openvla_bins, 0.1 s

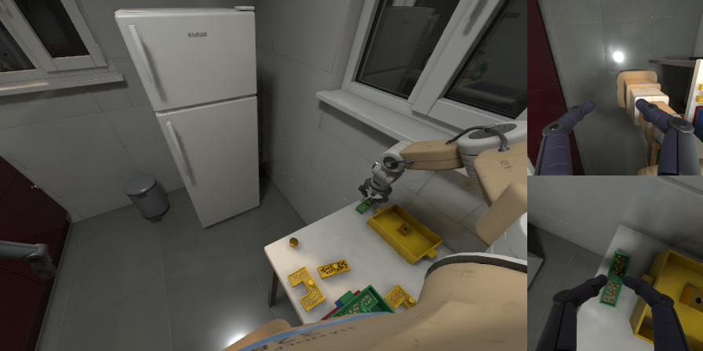R 458 94 792, 26 45 85, 76 45 -47, 21, tips 0 -19 146, 0 19 146. L -380 164 282, 0 73 68, 90 -30 32, 59, tips 0 38 146, 0 -38 146. Base. Head -26 43. Camera 1478, 0 -73 -68

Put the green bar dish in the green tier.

128 133 132 128 128 128 44 128 128 128 128 128 128 128 128 128 128 128 128 121 128 128 128 128 128 128 128 128 128 128 128
